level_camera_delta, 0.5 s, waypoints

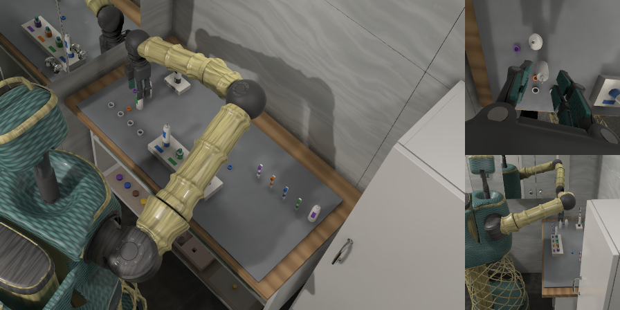R -140 1570 1324, 0 100 1, 56 0 -83, 46. Base. Camera 1688, 10 82 56, 99 -13 0

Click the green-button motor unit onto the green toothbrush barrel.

R500554500500500500500 B500500500
